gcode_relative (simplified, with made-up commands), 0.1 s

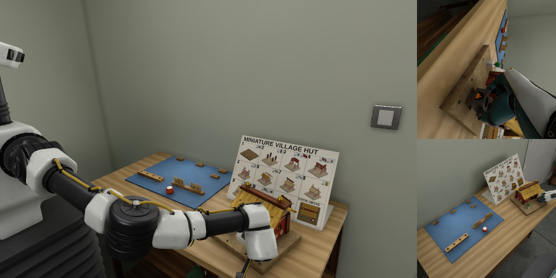R 421 -605 61, 70 -16 -70, 22 97 1, 22, tips 15 21 124, 15 71 125, 7 45 62, -10 42 56, -22 42 51. Base. Camera -206 -894 665, 75 57 -33, 59 -81 -5

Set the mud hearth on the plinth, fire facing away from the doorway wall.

G91 G1 X0.0 Y0.0 Z0.0 A0.0 B0.0 C0.0 S7.3
